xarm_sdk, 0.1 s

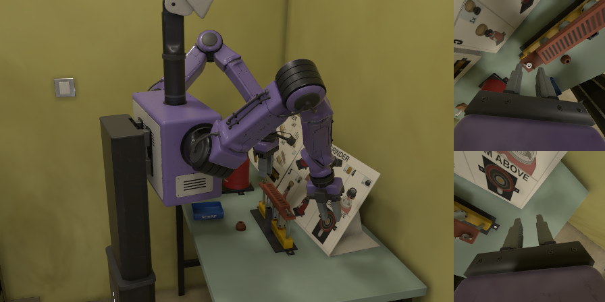R 438 -265 157, 31 -4 -95, 56 -80 21, 30. L 401 75 165, 0 0 -100, -85 -52 0, 30. Base. Camera -335 -1213 814, 39 85 -36, 91 -41 1
right.set_servo_cartesian([438.1, -265.3, 157.0, 167.3, -13.2, 37.6])
right.set_gripper_position(273)
left.set_servo_cartesian([401.4, 74.6, 164.8, 180.0, 0.0, -58.4])
left.set_gripper_position(274)
base.move(0.0, 0.0, 0.0)

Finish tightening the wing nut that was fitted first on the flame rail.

right.set_servo_cartesian([417.0, -233.2, 159.1, 168.1, -9.3, 48.0])
left.set_servo_cartesian([401.5, 74.9, 164.9, 180.0, 0.0, -58.4])
base.move(0.2, 0.0, 0.0)
